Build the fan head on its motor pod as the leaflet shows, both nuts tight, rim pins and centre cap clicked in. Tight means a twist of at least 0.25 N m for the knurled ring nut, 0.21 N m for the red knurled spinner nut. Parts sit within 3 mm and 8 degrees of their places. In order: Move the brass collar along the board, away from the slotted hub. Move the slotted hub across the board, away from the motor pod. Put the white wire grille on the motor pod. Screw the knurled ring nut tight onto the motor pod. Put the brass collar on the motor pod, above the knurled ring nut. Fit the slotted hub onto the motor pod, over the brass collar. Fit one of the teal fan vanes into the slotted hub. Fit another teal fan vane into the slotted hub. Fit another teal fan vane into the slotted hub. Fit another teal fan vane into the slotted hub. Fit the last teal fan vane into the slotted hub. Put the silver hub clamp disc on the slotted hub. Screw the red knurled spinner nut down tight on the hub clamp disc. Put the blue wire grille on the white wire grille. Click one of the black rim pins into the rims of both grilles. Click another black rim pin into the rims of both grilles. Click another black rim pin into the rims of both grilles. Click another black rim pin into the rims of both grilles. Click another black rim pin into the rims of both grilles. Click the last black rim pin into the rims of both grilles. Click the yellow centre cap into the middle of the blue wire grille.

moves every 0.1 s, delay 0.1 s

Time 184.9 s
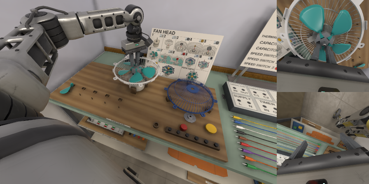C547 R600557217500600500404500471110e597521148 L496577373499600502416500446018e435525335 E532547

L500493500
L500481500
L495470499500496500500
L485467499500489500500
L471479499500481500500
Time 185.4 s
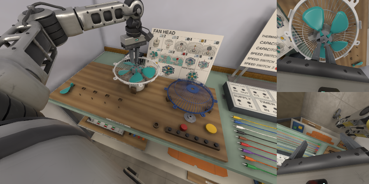C547 R600557217500600500404500471110e597521148 L495570373499600501417500444017e435522335 E532547

L458499499500474500500
L450514500500469499513
L448522500500467499500
L449523500500467500500
L449523499500467500500
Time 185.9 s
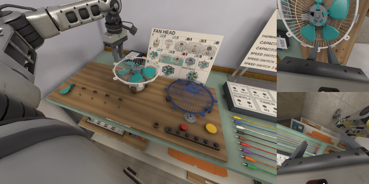C547 R600557217500600500404500471110e597521148 L474570373500600501453501412030e418524328 E532547

L449523499500467499500
L448524499500468499500
L448524500500468500500
L449523500500467500500
L449523500500467500500
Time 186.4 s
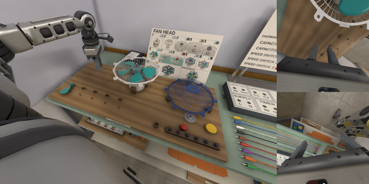C547 R600557217500600500404500471110e597521148 L446583373500600501512501401030e401529315 E532547

L448523500500467500500
L448523500500468500500
L449523499500468499500
L450523499500468499500
L450523500500468500500
